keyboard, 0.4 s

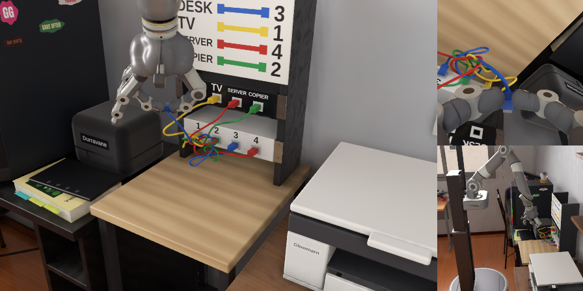R -104 294 775, -3 94 34, -100 -3 -1, 6, tips 0 -18 159, 30 95 176, 0 12 160, -30 96 176. Camera 495, 0 44 90, 100 0 0

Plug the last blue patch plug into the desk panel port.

> d15 f3 w64 i3 e25 l3 x6
